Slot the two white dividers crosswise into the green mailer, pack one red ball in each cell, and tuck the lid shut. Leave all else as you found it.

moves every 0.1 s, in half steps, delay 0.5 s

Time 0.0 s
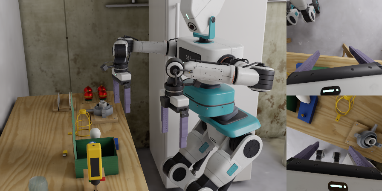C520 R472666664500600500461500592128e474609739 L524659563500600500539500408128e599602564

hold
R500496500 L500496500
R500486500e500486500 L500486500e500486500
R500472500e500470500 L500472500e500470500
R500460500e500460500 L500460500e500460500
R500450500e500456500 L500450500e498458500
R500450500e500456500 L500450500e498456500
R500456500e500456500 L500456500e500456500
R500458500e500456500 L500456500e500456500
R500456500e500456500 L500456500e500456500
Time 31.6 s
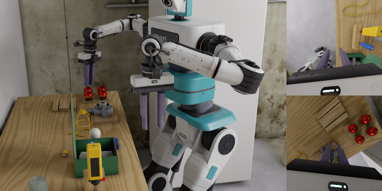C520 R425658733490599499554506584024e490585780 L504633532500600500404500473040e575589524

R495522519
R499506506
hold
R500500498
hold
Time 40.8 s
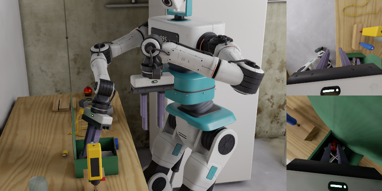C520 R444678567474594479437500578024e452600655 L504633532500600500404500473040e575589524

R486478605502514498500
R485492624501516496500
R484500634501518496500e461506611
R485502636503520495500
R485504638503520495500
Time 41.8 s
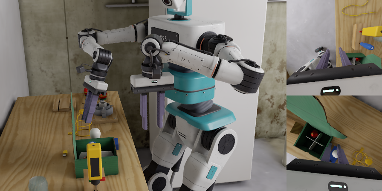C520 R438657611473595484455502589024e432590696 L504633532500600501404500473040e575589524

R485502638503518495500
R485504636503520495500
R485504636503520495500
R485502638501520496500
R485502638501518496500
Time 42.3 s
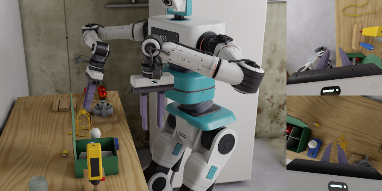C520 R433658648473596489472503596024e437589733 L504633532500600501404500473040e575589524

R485502636503518495500
R483500636501520496500e609488566
R485500636501520496500e607494552
R485500636502518498500e599498537
R485500636502518498500
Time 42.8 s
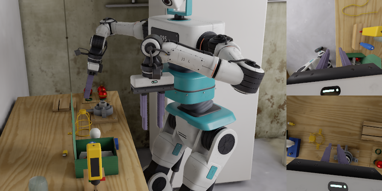C520 R428658686475597494490503599024e462586766 L504633532500600501404500473040e575589524

R486502634502520498500
R486500634503520495500
R485500636503518495500e546498507
R484502634502518498500e531506503
R487512623502520498500
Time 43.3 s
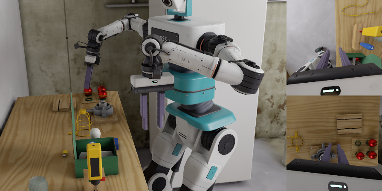C520 R423658724478598499507503600024e491583780 L504633532500600500404500473040e575589524

R488524607502520498500
R490538582504516497500
R492544554504512499500
R496530527502508500500
hold
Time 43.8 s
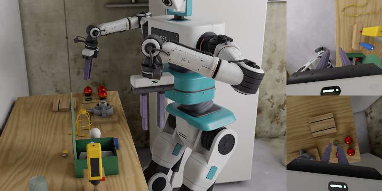C520 R419658761482598503525502597024e502583782 L504633532500600500404500473040e575589524

hold
hold
R500500500
hold
R500508500e498510500
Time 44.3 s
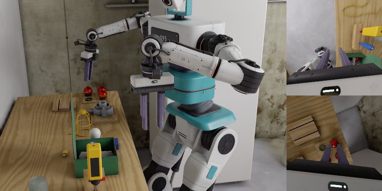C520 R417667777484599506537501593024e500582782 L504633532500600500404500473040e575589524

R500522500
R500536500
R500544498
R500538498
R500522500
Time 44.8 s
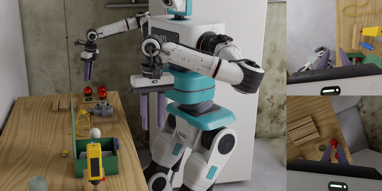C520 R417668777484599506537500593024e500583782 L504633532500600500404500473040e575589524

R500508502500500500485
R500500500
hold
hold
R502498500
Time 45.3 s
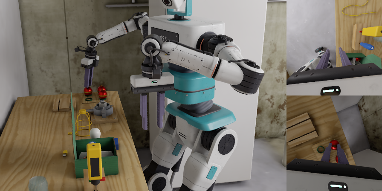C520 R417677777484599506537500593024e497584781 L504633532500600500404500473040e575589524

hold
hold
hold
hold
R498486500
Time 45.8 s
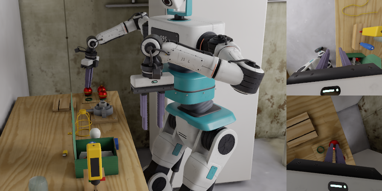C520 R417677777484599506537500593010e497584781 L504633532500600500404500473040e575589524

R498466500
R500434500e523500503
R502408498e523498503 Le502500500
R502400486e518496501
R502408471500498500500
R504422449500496500500
R507438426500494500500
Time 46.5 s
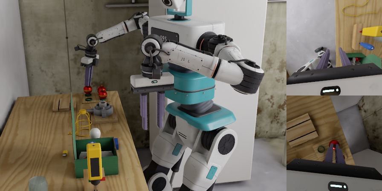C520 R417671777484599506537500593010e500583782 L504633532500600500404500473040e575589524

R509456401500492498500
R512468383500492498500e467504497
R513474375500492500500e457510495
R513474375500490500500
R513474373498490498500
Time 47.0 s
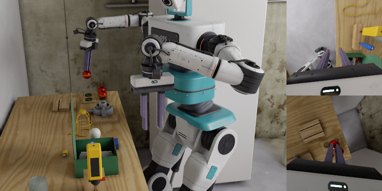C520 R418647769483598506535500594010e502581782 L504633532500600500404500473040e575589524

R512476371498490498500
R514476370498490498500
R515474372500490498500
R513474373500490498500
R513478373498490500500
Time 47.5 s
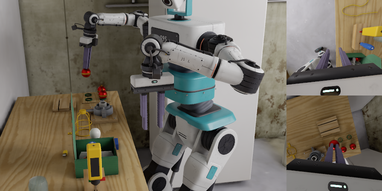C520 R422638736483598505527499596010e488582779 L504633532500600500404500473040e575589524

R513484373498490500500
R515490372498490498500e404498402 Le502500500
R513498373498492500500e416496392
R515508372498490500500e430494389
R515516372498490500500e444484387
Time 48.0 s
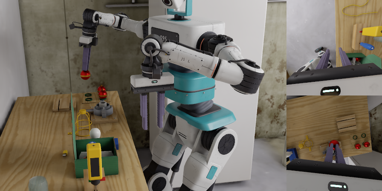C520 R426631700484599504518499598010e459584764 L504633532500600500404500473040e575589524

R513520373498490500500e454488386 Le502498500
R513524373498490500500e465498378
R515528372498490500500
R515528372498490500500
R512528371498490500500
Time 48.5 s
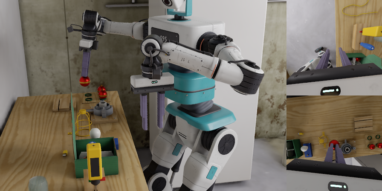C520 R431630665484599502509499600010e437582733 L504633532500600500404500473040e575590524

R513528373498490500500
R513528373498488500500
R513528373496488501500
R511532377496490501500
R510546395498490500500
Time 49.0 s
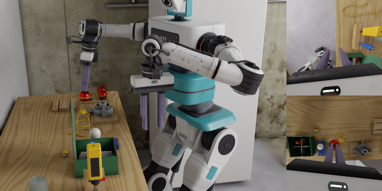C520 R435637630483599501500499600010e432583698 L504633532500600500404500473040e575590524

R507558416498490502500
R503556443496492503500
R501544465496494501500
R498526484
R497508496498498500500
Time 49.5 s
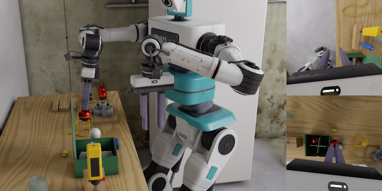C520 R440645596484599499491499600010e441586668 L504633532500600500404500473040e575590524

hold
hold
R500516500
R500536500
R500556500
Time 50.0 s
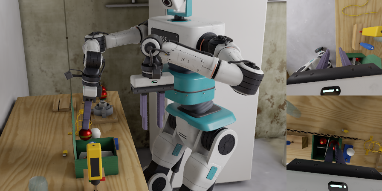C520 R441656584483599498486500599010e445590661 L504633532500600500404500473040e575590524

R500570500
R500574500
R500566500
R500542500
R500520500500500500514
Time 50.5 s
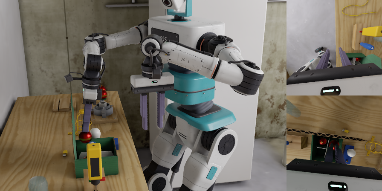C520 R441661584483599497485500599010e446594661 L504633532500600500404500473040e575590524

R500508500
hold
hold
hold
hold
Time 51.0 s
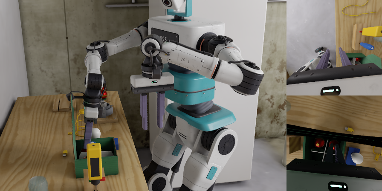C520 R441677584483599497485500599010e447601660 L504633532500600500404500473040e575590524

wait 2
R500476500
R498450502
R500430514500502500500
R501426532500504498500
R501438559499504496500
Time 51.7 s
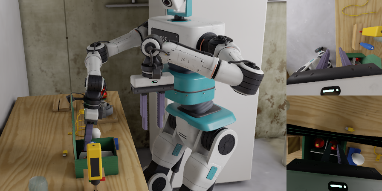C520 R441678584483599497485500599024e447601660 L504633532500600500404500473040e575590524

R501456583501506494500
R500476605501508492500
R501494625501510492500
R503502635501512492500
R503502635500512490500
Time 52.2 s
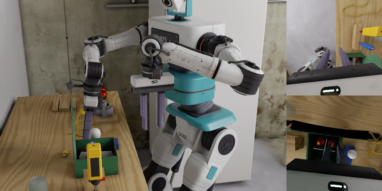C520 R441662589484599497487501599024e441593668 L504633532500600500404500473040e575590524

R501502635500510490500
R501504637500510490500
R503502637500512490500
R503502637502512490500
R501502637503510491500
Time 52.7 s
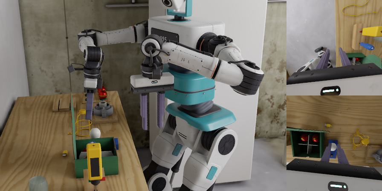C520 R440658621489599497496502600024e432592701 L504633532500600501404500473040e575590524

R503502637500510490500
R503502635500512490500
R501502635501512492500
R501502635501510492500
R503500635501510492500
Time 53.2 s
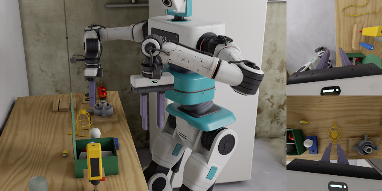C520 R440658659497600497506503600024e440591740 L504633532500600501404500473040e575590524

R501500635501510492500
R500500634501512492500
R501502635500512490500
R501502635501510492500e583484524
R500500634501510492500e571492517
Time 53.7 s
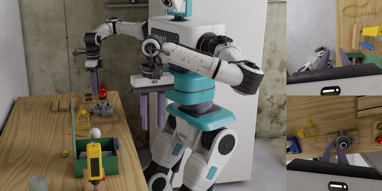C520 R440658696505600496516504599024e469585771 L504633532500600501404500473040e575590524

R502504629501510492500e550492508
R502518615503510491500e527496504
R503534595503510491500
R500540567501508494500
R500534538501504496500
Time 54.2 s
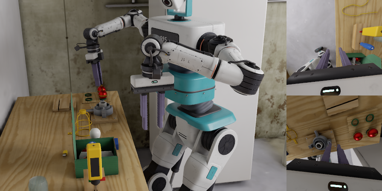C520 R440658734513599493527503596024e494579781 L504633532500600501404500473040e575590524

R498520516
hold
R500500500
hold
R500502500
